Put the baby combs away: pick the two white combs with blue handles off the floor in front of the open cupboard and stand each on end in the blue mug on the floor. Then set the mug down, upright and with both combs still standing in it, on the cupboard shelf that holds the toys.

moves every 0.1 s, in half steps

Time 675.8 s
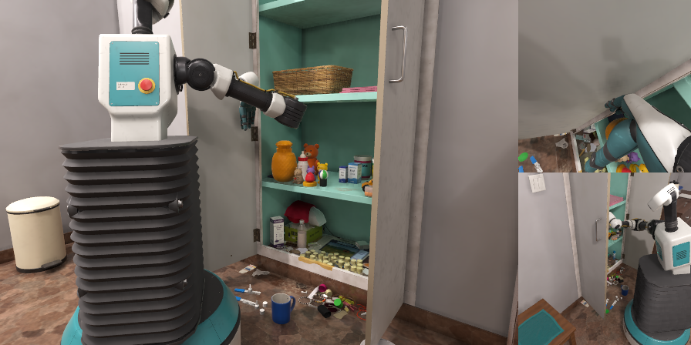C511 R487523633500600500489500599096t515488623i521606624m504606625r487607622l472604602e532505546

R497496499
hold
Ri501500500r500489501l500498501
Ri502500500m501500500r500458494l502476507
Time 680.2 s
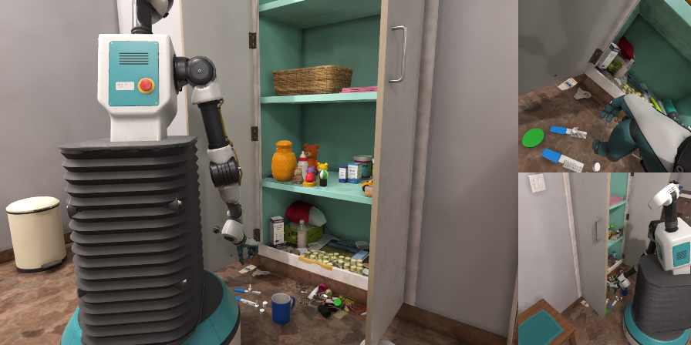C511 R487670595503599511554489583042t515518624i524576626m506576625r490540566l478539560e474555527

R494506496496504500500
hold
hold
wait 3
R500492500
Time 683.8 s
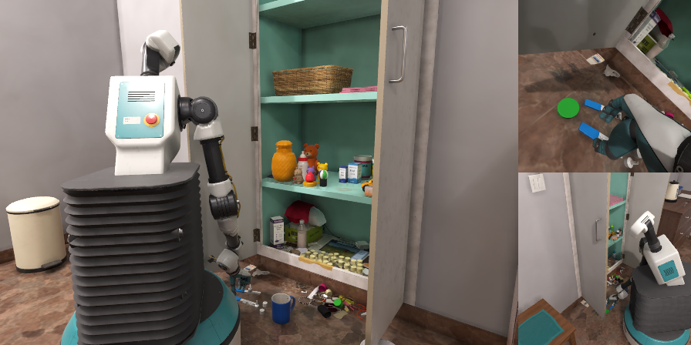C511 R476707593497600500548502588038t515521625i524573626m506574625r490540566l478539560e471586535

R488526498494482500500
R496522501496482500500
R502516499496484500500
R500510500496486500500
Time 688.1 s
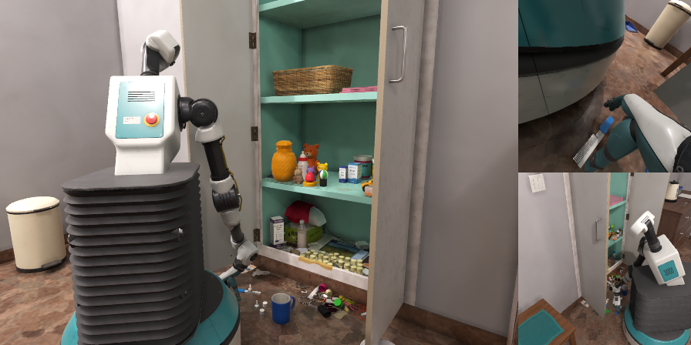C511 R465703574502597477402506518096t515488623i524606624m506606625r490540566l478539560e472584552

Ri494500500m499453483
Ri493500500m500444460
Rm501462455
Rm501486469
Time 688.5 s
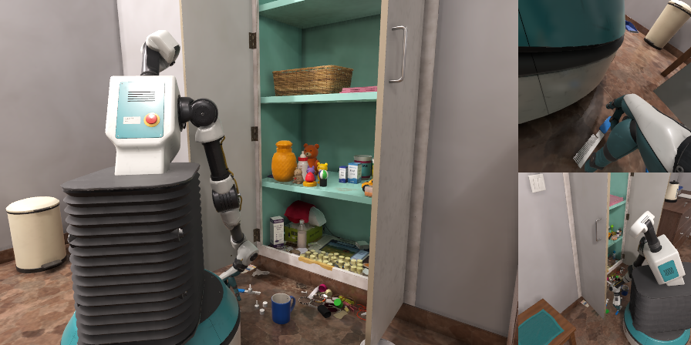C511 R465703574502597477402506519072t515488623i516605624m505546588r490540566l478539560e472584552

Rm501497487
Rm500499496
hold
R500506500507500495500
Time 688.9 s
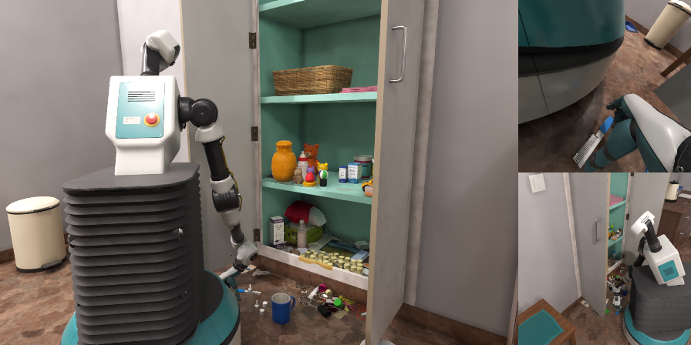C511 R465703574502597477402506519070t515488623i516604624m506543575r490540566l478539560e472584552

R500522500515498488500
R499530496519498484500
R499530498521498483500
R500526496523500487500
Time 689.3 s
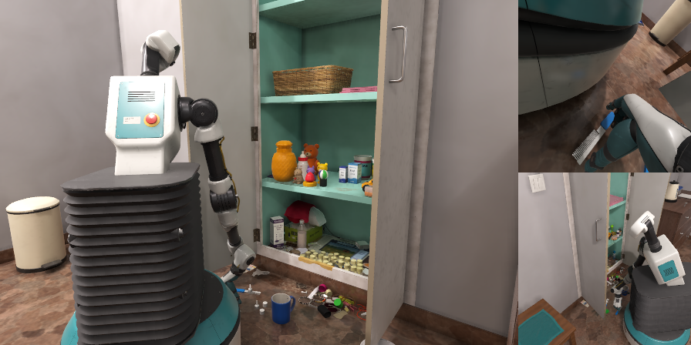C511 R466709574511599488403513519070t515488623i516604624m506543575r490540566l478539560e469585551

R499520496522500489500
R498512494515502494500
hold
R500498500504500499500
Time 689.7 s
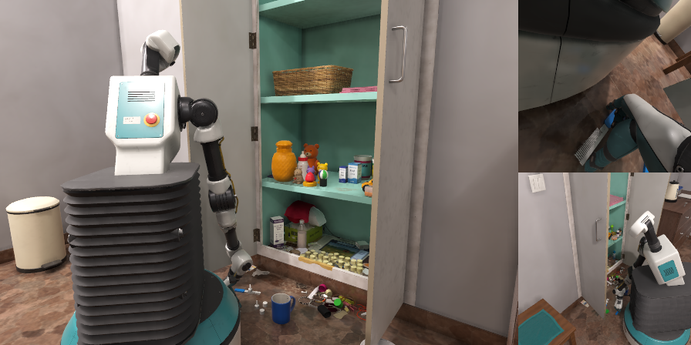C511 R466712574515599498403515521070t515488623i516604624m506543575r490540566l478539560e468585553

hold
Ri499502499
Ri499502499
hold
R498496501502498499500i499503499
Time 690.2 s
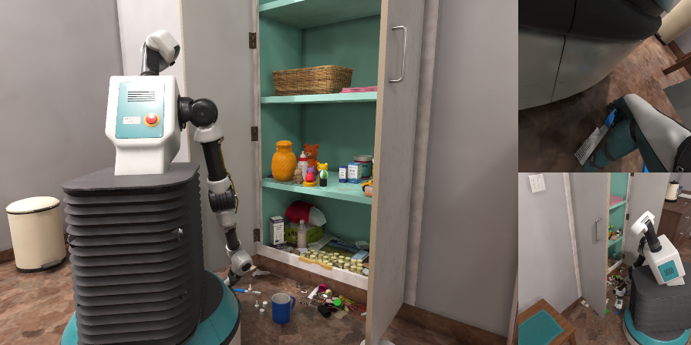C511 R466712574515599499403515520070t515488623i515604624m506543575r490540566l478539560e468585552

R499498503507494497500
R499500503514488497500
R499500503516486496500i500503499
R499502503515486494500
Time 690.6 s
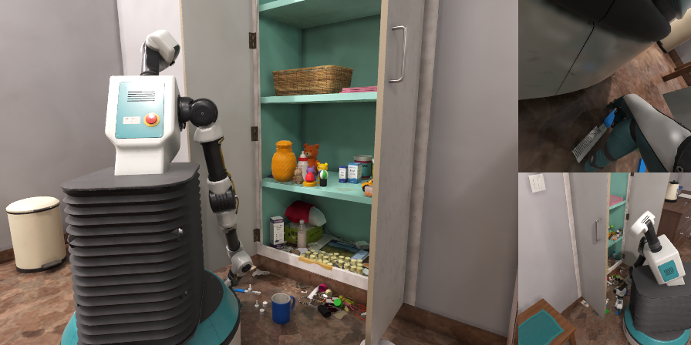C511 R466713574516598509402515514071t515488623i515605624m506543575r490540566l478539560e468585551

hold
hold
hold
R496496500490510497500
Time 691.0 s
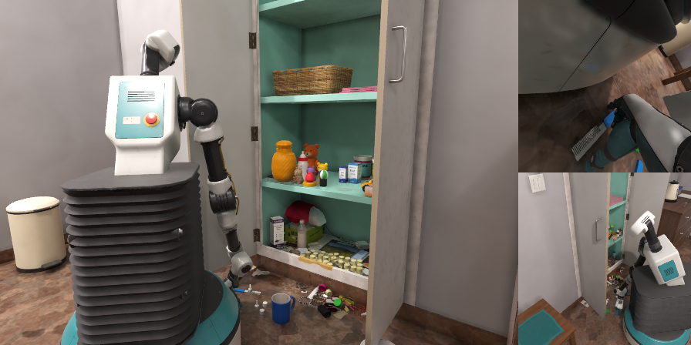C511 R466713574516598511402514512071t515488623i514606623m506543575r490540566l478539560e469585549

R497492499481520501500
R503492507485526500500
R512492519492528497500i501500500
R517492526500532494500i500498501
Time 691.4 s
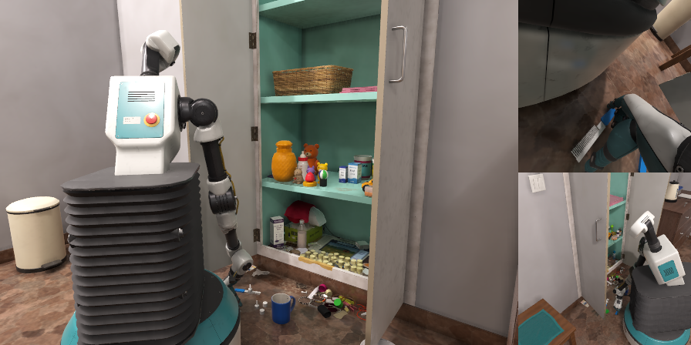C511 R467712576516599500405516525072t515488623i515607623m506543575r490540566l478539560e469585549

R523492530502536493500
R527494524503536492500
R531494520505536491500
R534494510505536490500
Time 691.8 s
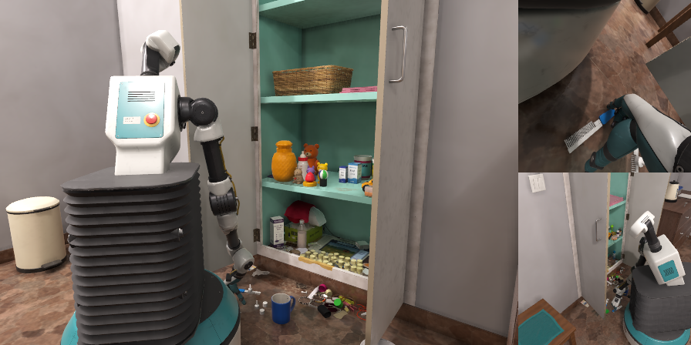C511 R473712581522598497416520551071t515488623i515606624m506543575r490540566l478539560e470586545

R539492506505536490500
R545492499506534487500
R550494491505530485500
R550494485504522483500
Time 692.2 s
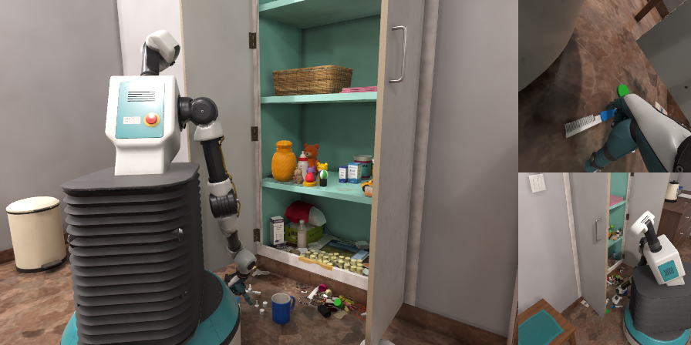C511 R481711580528596494430524567071t515488623i515606624m506543575r490540566l478539560e471586538

R548492481503514481500
R542492477500506483500
R535492473499500486500
R527492476499496487500
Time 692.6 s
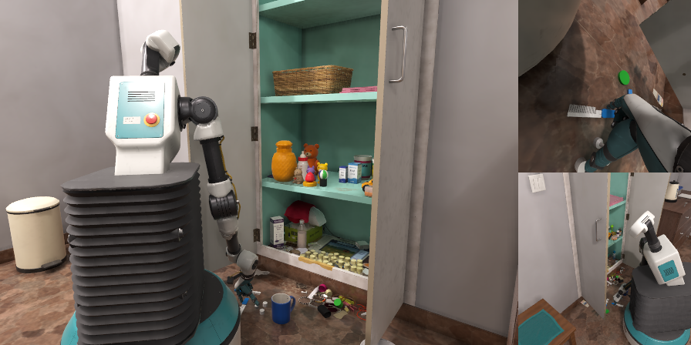C511 R491710576538592493437532571071t515488623i515606624m506543575r490540566l478539560e471586533

R524494478498494490500
R518494484497494493500
R516492487498494494500
R511484496499490503500
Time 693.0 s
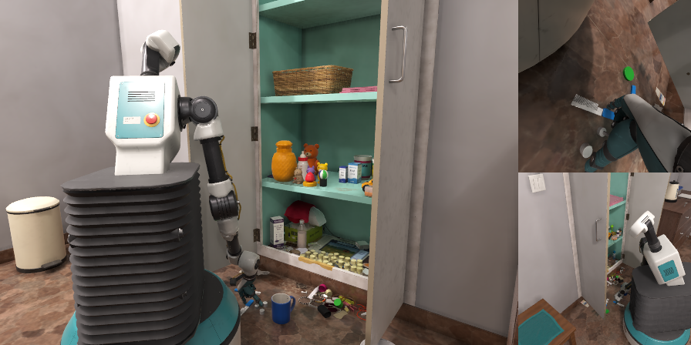C511 R494709572543590493435536568071t515488623i515606624m506543575r490540566l478539560e472585530

R509476505501482513500
R501470504501474519500
R496470489499470520500
R492474473498466518500
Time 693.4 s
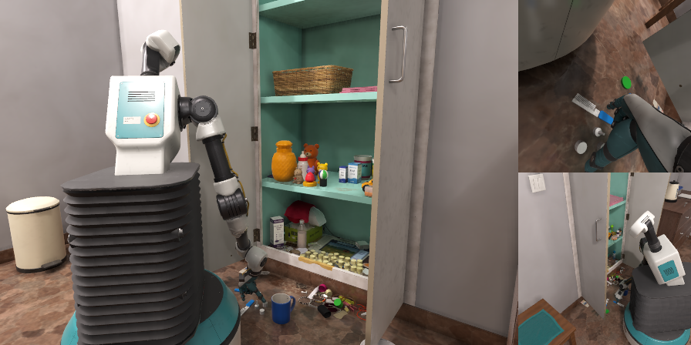C511 R494704572533595500421527555071t515488623i515606624m506543575r490540566l478539560e479583526

R491480461497464519500
R489486451496464517500
R488488449497464514500
R485490446499466513500
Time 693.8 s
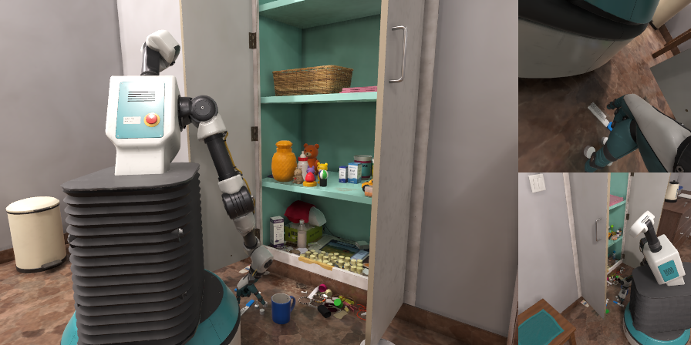C511 R492702564523597504409520536071t515488623i515606624m506543575r490540566l478539560e485580522

R489492451499468513500
R493494466499478509500
R496496484
hold
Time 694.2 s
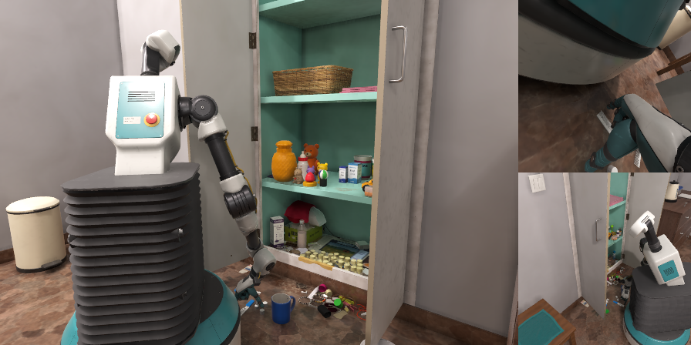C511 R490702557516598507403515521071t515488623i515606624m506543575r490540566l478539560e487579521

hold
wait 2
R507502495497514499500
R516508492497528497500
R522510491496536495500
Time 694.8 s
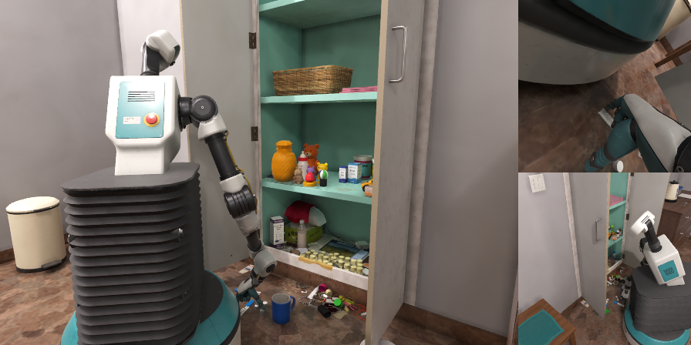C511 R492703556518598503407516532071t515488623i515606624m506543575r490540566l478539560e487580522

R524510490496536495500
R524508490496538495500
R523508489496536495500
R516512492493532494500
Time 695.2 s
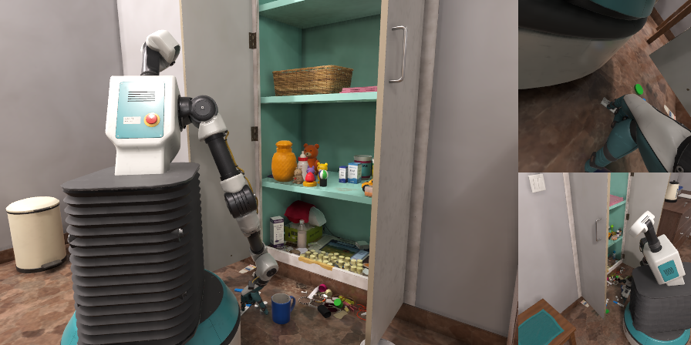C511 R496705554520598496416520551071t515488623i515606624m506543575r490540566l478539560e487580523

R509516494493528494500
R499520496491524495500
R493520494490520497500
R484514502492512501500
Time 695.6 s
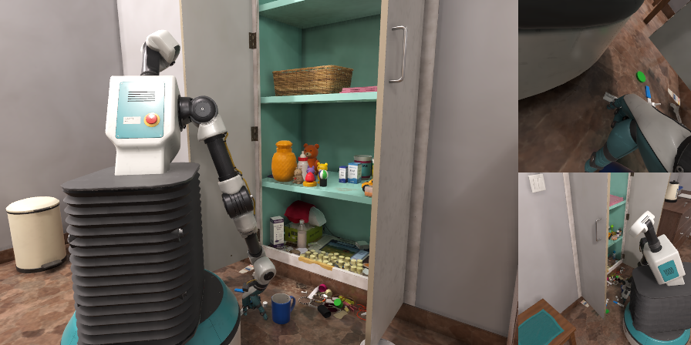C511 R497710552522597485428526564071t515488623i515606624m506543575r490540566l478539560e484582528

R478506509493506505500
R471500518495502509500
R464500523495500510500
R462500528495498510500i501502499
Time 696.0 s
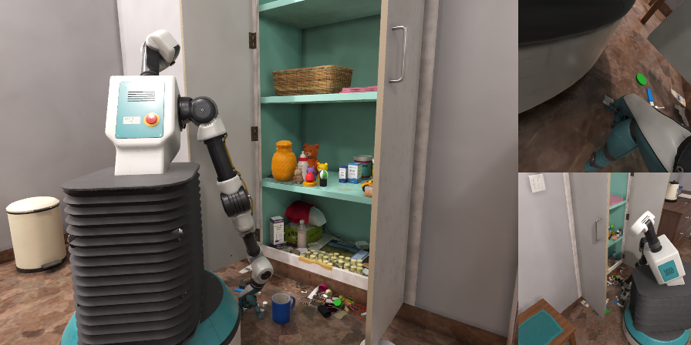C511 R491711556516597482427524564069t515488623i515602625m506543575r490540566l478539560e482583534

R463500532497496508500i501506498
R468500534500498504500i501506498
R472498537501498502500i500503499
R473498541503500501500
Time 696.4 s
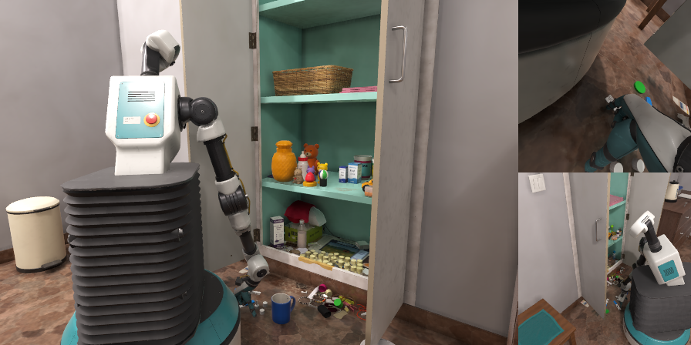C511 R485711562512598482425521563071t515488623i516605624m506543575r490540566l478539560e479584541

R478498543506500498500
R484498541507502495500
R485496538507504495500i499500500
R489498539509504494500
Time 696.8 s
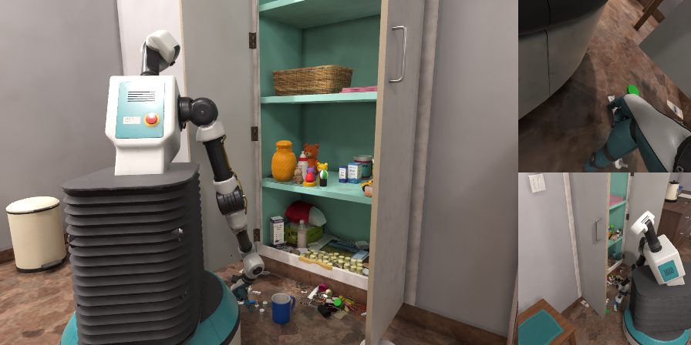C511 R482712570513598486426519565071t515488623i515606623m506543575r490540566l478539560e477584544

R494496533506504493500
R496496523506504493500
R497494520507504495500
R504490509504502499500
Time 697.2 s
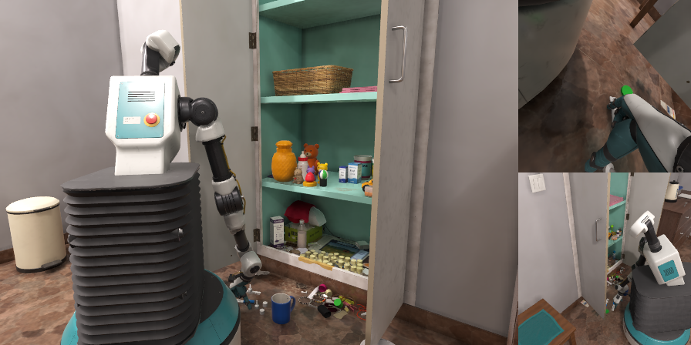C511 R481712576516598490429518568071t515488623i515606624m506543575r490540566l478539560e475585544

R505482502502500506500
R507472497504496509500
R507464497505494513500i501500500
R502462495503492514500
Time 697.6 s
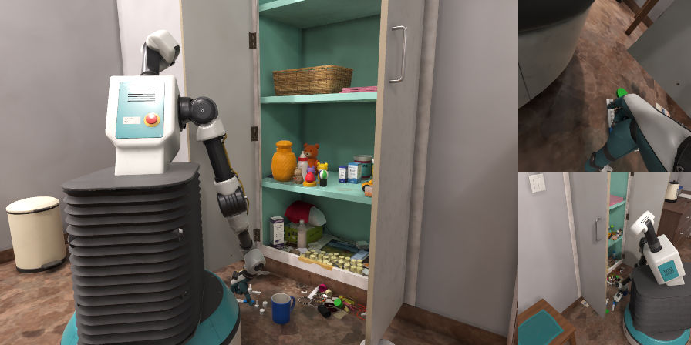C511 R482707576510599493426512566071t515488623i515606624m506543575r490540566l478539560e479584537

R500464496503492514500
R499474496
R501486497501498504500
hold
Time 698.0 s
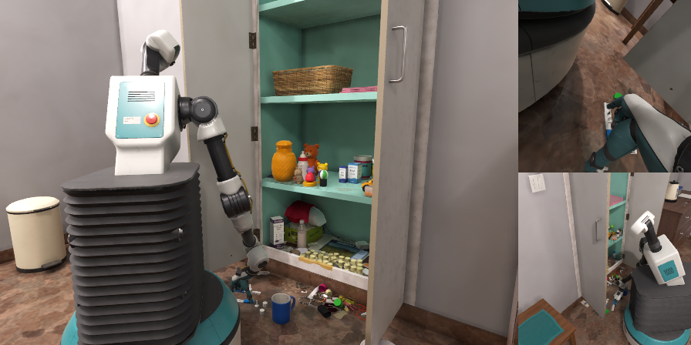C511 R482703575505600494423508564071t515488623i516606623m506543575r490540566l478539560e482583532

R500496500
hold
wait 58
Ri501500500m500500503
Ri503500500m499503519
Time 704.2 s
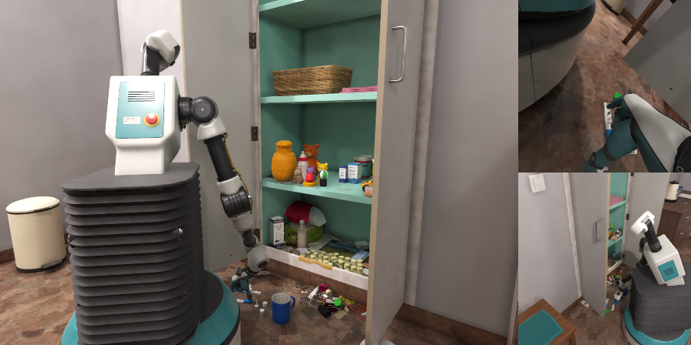C511 R482703575505600494423507564071t515488623i516606624m506543577r490540566l478539560e482583532

Ri506500501m499524541
Ri507500501m500547544
Rm501551528
Rm501537508
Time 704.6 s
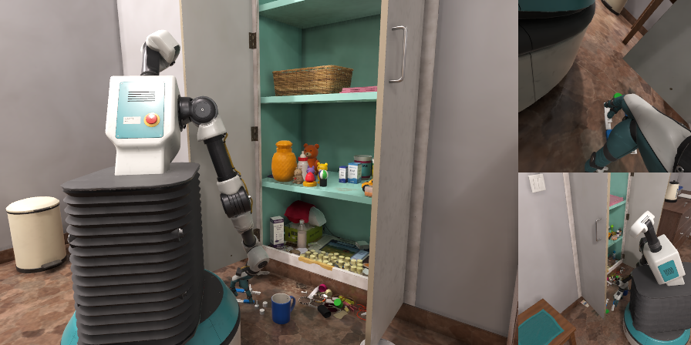C511 R482703575505600494423507564095t515488623i523605624m506592625r490540566l478539560e482583532

Rm501521501
hold
R500496500500502500500t500504501i500495501m500494500
R502494506503514503500t500511501i500488501m500489500
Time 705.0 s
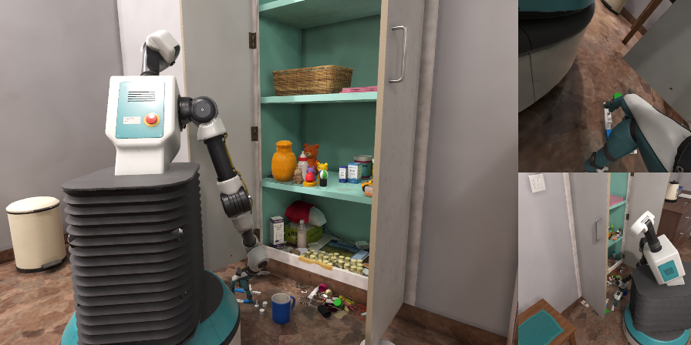C511 R482703575504600494424507565094t515491624i524600626m506600626r490540566l478539560e482583532

R506492510507530506500t500515501i500489500m500489500
R512492515509540505500t500512500i500493499m500488500
R515492516509546505500t500511500i500492499m500488500
R516492518509550505500t500513500i500489500m500488500
